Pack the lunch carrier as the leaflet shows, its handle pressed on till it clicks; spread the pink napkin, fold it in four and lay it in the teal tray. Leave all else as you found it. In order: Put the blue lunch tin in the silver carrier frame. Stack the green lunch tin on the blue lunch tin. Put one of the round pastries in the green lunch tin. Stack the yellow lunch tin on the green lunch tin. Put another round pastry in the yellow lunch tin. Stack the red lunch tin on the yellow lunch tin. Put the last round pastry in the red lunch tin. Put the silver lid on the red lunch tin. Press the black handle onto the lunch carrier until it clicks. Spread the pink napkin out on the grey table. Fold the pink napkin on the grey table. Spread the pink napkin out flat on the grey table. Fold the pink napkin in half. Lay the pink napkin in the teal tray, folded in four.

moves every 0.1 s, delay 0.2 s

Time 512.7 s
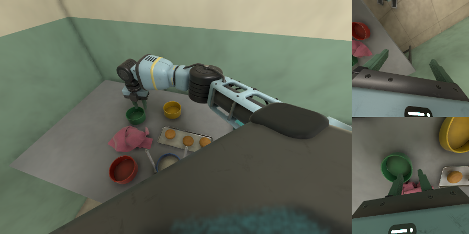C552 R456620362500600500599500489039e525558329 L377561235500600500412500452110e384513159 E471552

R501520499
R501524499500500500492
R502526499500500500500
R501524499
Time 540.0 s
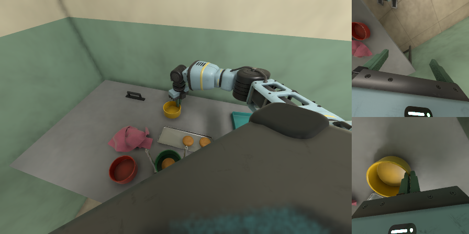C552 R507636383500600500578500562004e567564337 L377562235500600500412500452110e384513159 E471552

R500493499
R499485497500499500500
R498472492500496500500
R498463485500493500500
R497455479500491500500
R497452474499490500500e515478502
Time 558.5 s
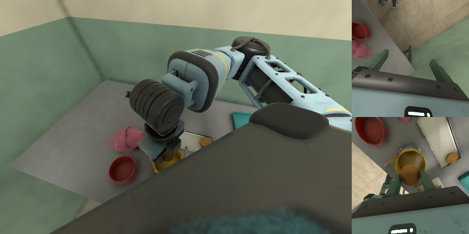C552 R495595287500600500565500576048e553543338 L377561235500600500412500452110e384513159 E471552

R500532500
R500526500
R500517500
R500510500
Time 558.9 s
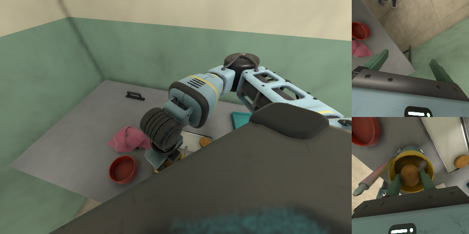C552 R495612287500600500565500576048e553554338 L377561235500600500412500452110e384513159 E471552

R500504500
hold
hold
R500500500500500500515
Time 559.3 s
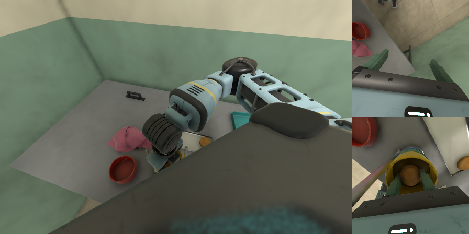C552 R495616287500600501565500576048e553557338 L377561235500600500412500452110e384513159 E471552

hold
hold
hold
R500498500
R500493500
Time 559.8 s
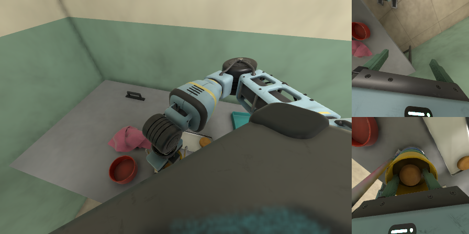C552 R495616287500600501565500576063e553557338 L377561235500600500412500452110e384513159 E471552

R500485500
R500471501
R500459501
R500452500
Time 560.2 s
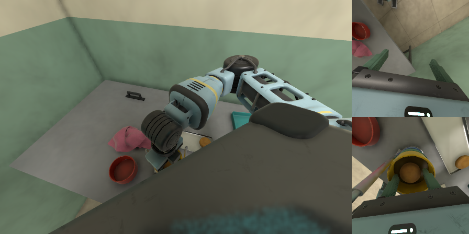C552 R495611287500600501565500576063e553555338 L377561235500600500412500452110e384513159 E471552

R500450500
R500450501
R500452501e500468498
R500461500e500473497
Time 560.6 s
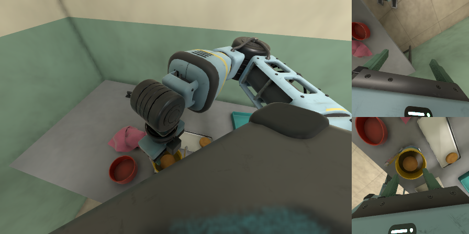C552 R495590288500600501565500576063e553543338 L377561235500600500412500452110e384513159 E471552

R499473500e499481497
R499486500e500491499
hold
hold
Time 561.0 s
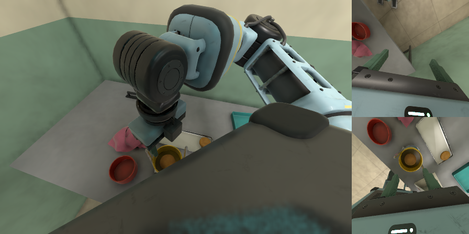C552 R495575288500600500565500576063e553532337 L377561235500600500412500452110e384513159 E471552

hold
R493501502500498500500
R484501504500496500496
R471500506500494500500
R460501509500491500496
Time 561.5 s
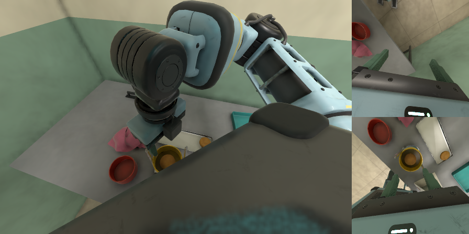C552 R494575288500600500564500577063e552532337 L377561235500600500412500452110e384513159 E471552

R455506510500489500500
R454513510500488500496
R459525509500487501500
R465535508500487501497e478518494
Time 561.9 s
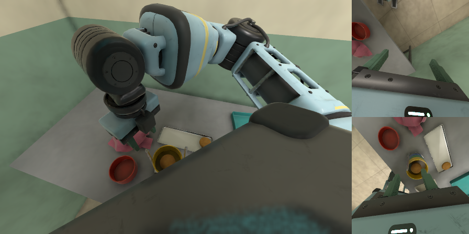C552 R479576291500600500554500584055e541534335 L377561235500600500412500452110e384513159 E471552

R470543507500487501500
R472548506500487501496
R473551506500487501500
R474550506500487501497
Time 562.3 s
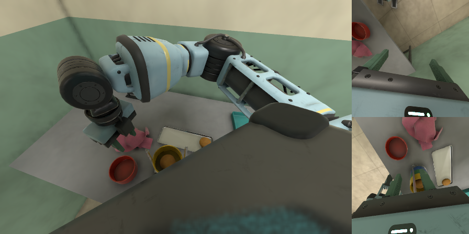C552 R463589295500600500538500593048e530541332 L377561235500600500412500452110e384513159 E471552

R475546505500488501500
R478540504501490501500e484517489
R484530503501492501500
R491518502500495500500
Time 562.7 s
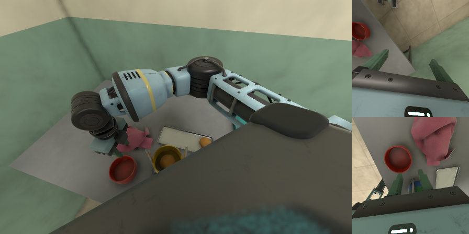C552 R452610297500600499520500598041e523553328 L377561235500600500412500452110e384513159 E471552

R496510502500498500500
R498504501
R499501500
hold
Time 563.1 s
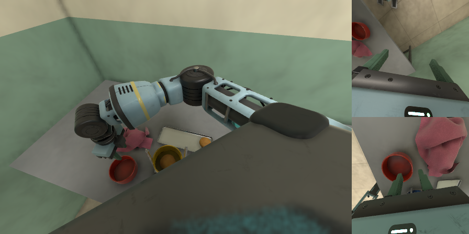C552 R447619299501600500512500599041e519557325 L377561235500600500412500452110e384513159 E471552

hold
R500505500500499500497
R501512501500499500493
R501519502
R501524503499500501496
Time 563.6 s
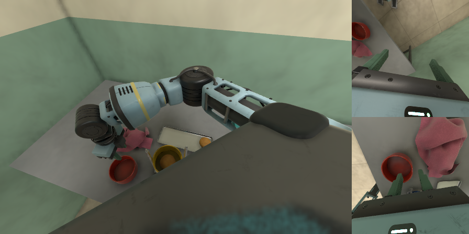C552 R447620299500600500511500599038e519558325 L377561235500600500412500452110e384513159 E471552

R501527502
R501526502500500500500
R500520500
R500514500
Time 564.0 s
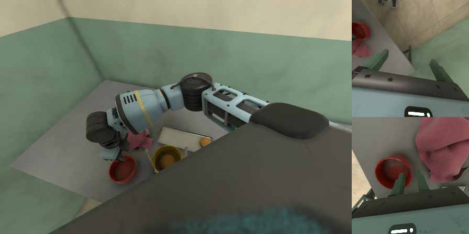C552 R447630300500600499511501599030e520563325 L377561235500600500412500452110e384513159 E471552

R500507500
R500502500500500500497
hold
R500500500500500500471
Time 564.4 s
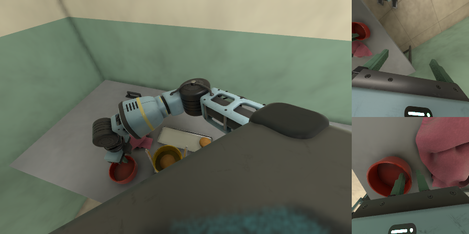C552 R447637300500600500511500599030e519567323 L377561235500600500412500452110e384513159 E471552

R500500500
hold
hold
hold
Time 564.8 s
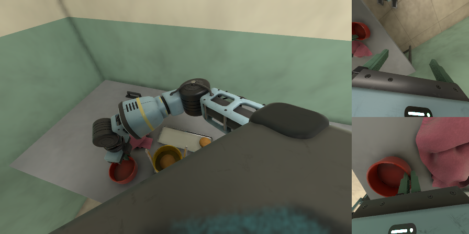C552 R447637300500600500511500599004e519567323 L377561235500600500412500452110e384513159 E471552

hold
R500493500
R501485500
R503473500
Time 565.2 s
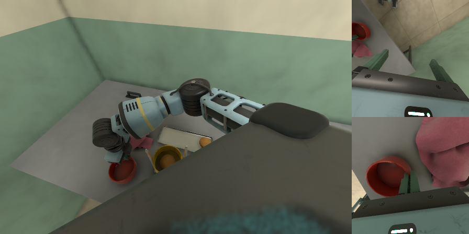C552 R447637300500600500511500599004e519567323 L377561235500600500412500452110e384513159 E471552

R505463499500499500500e504478508
R507453500500498500500e506472510
R509449500499497500500e509471510
R510447499499497500500
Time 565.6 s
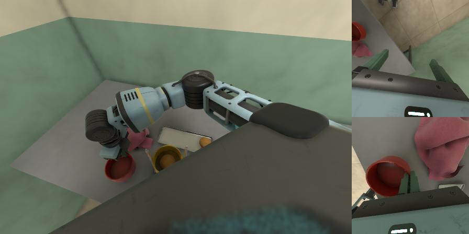C552 R449624300500600500509500600004e521561326 L377561235500600500412500452110e384513159 E471552

R510447499500498500500
R510448499500498499500
R510448499500497499500
R510448499500497500500e508471503
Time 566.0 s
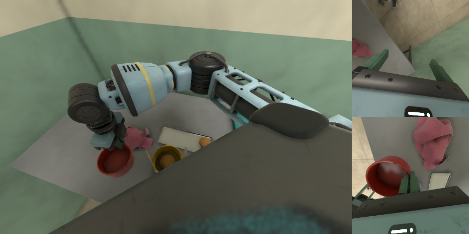C552 R453601299499600500506500600004e524549329 L377561235500600500412500452110e384513159 E471552

R510447499500497500500e507470501
R511448500e507471500
R512450499500498499500e507473499
R517457498500497500500e511478501
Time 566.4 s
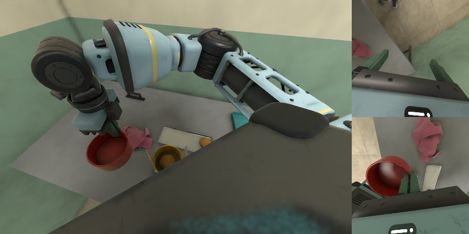C552 R458578299499600500501500600004e527537331 L377562236500600500412500452110e384513159 E471552

R523464498500497500500e517480503
R533478497499497500500e529479506
R541489496e536484508
R546503495500498500500e538497510
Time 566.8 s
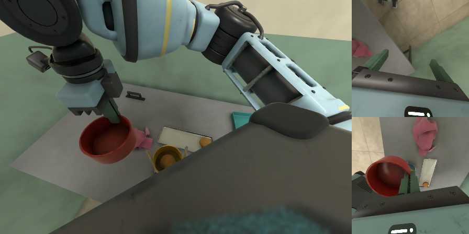C552 R466561298500600500497500600004e532526331 L377561235500600500412500452110e384513159 E471552

R546515495500497499500e537509511
R541521495499497499500e533513509
R534523496499498499500
R523519497
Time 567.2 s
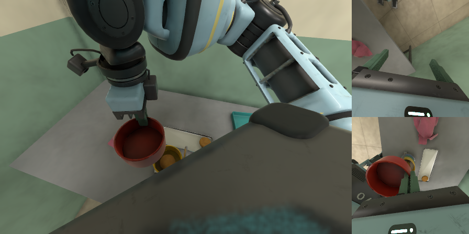C552 R485564296499600501493499600004e548524335 L377561235500600500412500452110e384513159 E471552

R514511498500499500500
R507506499
hold
hold
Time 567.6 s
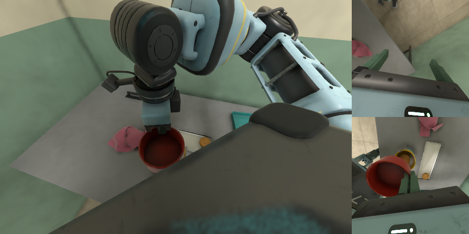C552 R494571295500600500491500600004e557529337 L377561235500600500412500452110e384513159 E471552

R500500500
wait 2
R500503500499500500500
R500508500
R500514501
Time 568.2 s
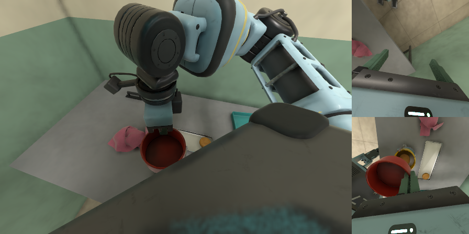C552 R495571295500600500491500600004e558530337 L377561235500600500412500452110e384513159 E471552

R500518501
R500525502
R500530504e503516502
R500534509e505517501
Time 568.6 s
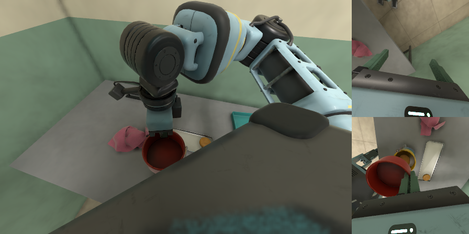C552 R494577295500600500491500600004e558533338 L377561235500600500412500452110e384513159 E471552

R499534512
R499530510
R500524507
R500517503
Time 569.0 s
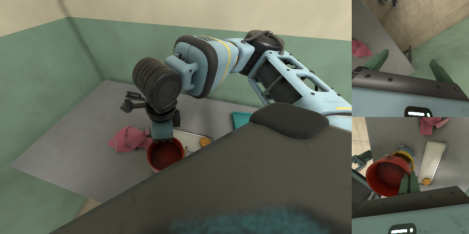C552 R494591299500600500491500600004e560541339 L377561235500600500412500452110e384513159 E471552

R500513501
R500508500
R500505499
R500502499
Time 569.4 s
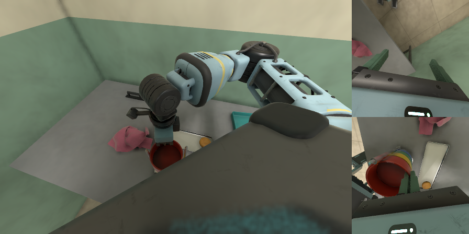C552 R494599301500600500491500600004e561546339 L377561235500600500412500452110e384513159 E471552

hold
hold
R499501500500500500523
hold
hold
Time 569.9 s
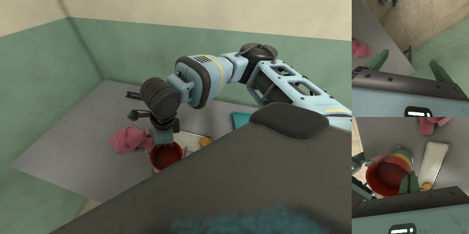C552 R494601300500600500491500600004e561547339 L377561235500600500412500452110e384513159 E471552

hold
hold
hold
R500497500
R500491500
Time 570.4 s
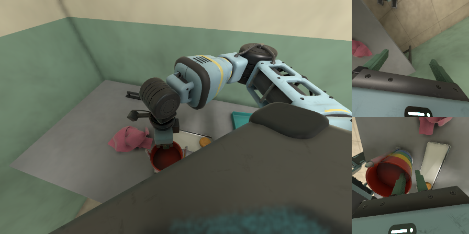C552 R494601300500600500491500600027e561547339 L377561235500600500412500452110e384513159 E471552

R500481500
R501470500
R500461501
R500457501e499473498
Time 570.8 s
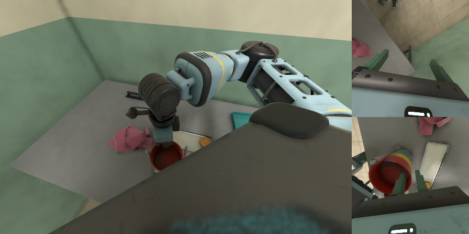C552 R494597300500600500491500600027e561545339 L377561235500600500412500452110e384513159 E471552

R500461500e498474497
R500471500
R500483500
hold
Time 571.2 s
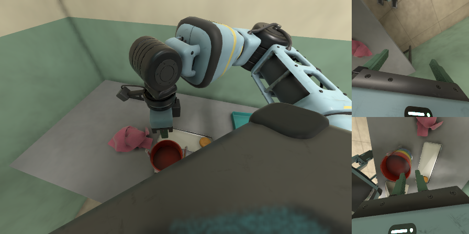C552 R494580301500600500491500600027e561535338 L377561235500600500412500452110e384513159 E471552

R500499500
hold
hold
R506500503500502499500
R513500506500505499507
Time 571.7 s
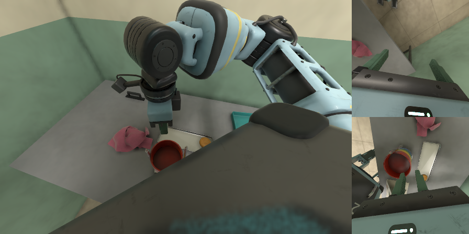C552 R494575300500600500491500600027e561533338 L377561235500600500412500452110e384513159 E471552

R524500510500508500500
R533501514500511500507
R540504516500514500500
R542509517500515500508e553507490
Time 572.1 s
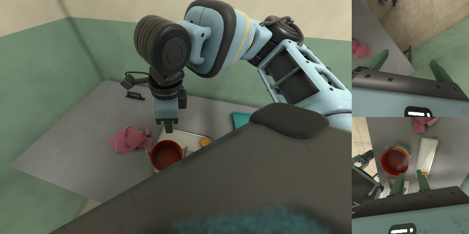C552 R500575303500600500498500600034e567533338 L377562235500600500412500452110e384513159 E471552

R538518515500515500500e550510488
R533527513500516499507
R527537511500516499500
R523542510500516500507
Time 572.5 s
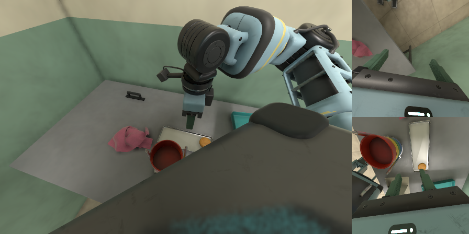C552 R517579310500600500519500598048e589537334 L377561235500600500412500452110e384513159 E471552

R522546509500516500500
R522546509500516500507
R522547509500516500500
R522546508500516500505
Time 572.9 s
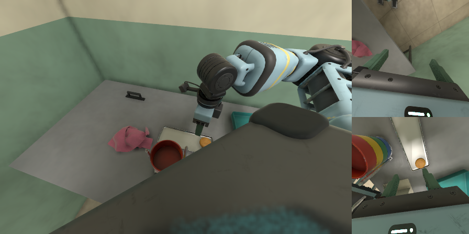C552 R528597314500600499543501590062e603546328 L377561235500600500412500452110e384513159 E471552

R519541507501514500500e518509486
R516535507501512500500e513505489
R512525506500509500500
R508516503500505500500
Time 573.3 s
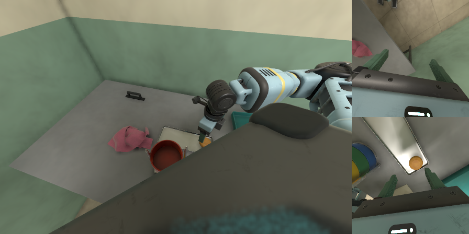C552 R537617318500600499562501578074e613552322 L377561235500600500412500452110e384513159 E471552

R504508501500502500500
R501503501500501500503
hold
R500500500
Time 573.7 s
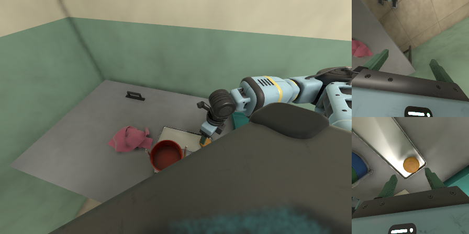C552 R540625320500600499569500572074e616554319 L377562235500600500412500452110e384513159 E471552

hold
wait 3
R500506500500500500497
R500513500500500500496
R500522500
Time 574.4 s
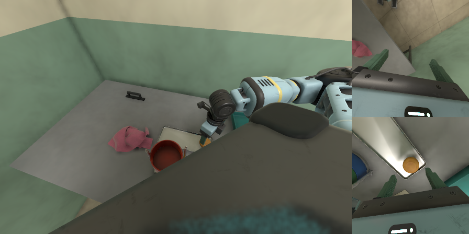C552 R541625320500600499569500572077e616554319 L377562235500600500412500452110e384513159 E471552

R500527501501500500497
R501527501
R500524501501500500497
R500518500
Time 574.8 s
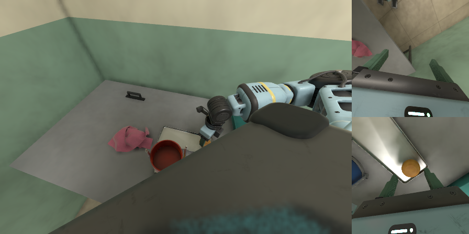C552 R541633320500600500569500572070e615557320 L377562235500600500412500452110e384513159 E471552

R500512499
R500506500
hold
hold
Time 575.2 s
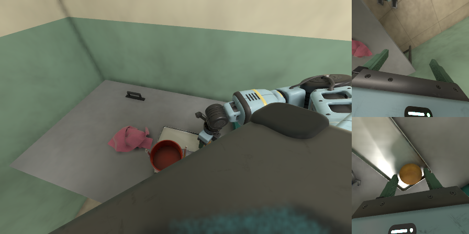C552 R541642320500600500569499572067e613560320 L377561235500600500412500452110e384513159 E471552

R500499500500500500497
hold
R500500500
R500500500500500500496
hold
R500500500500500500497
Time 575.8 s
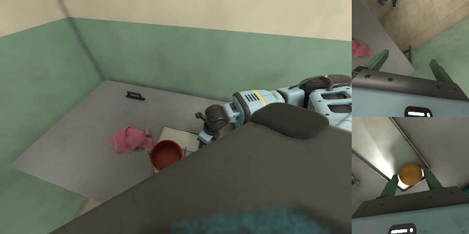C552 R541642320500600500569499572064e613561320 L377562235500600500412500452110e384513159 E471552

hold
R500500500500500500497
hold
R500500500500500500497
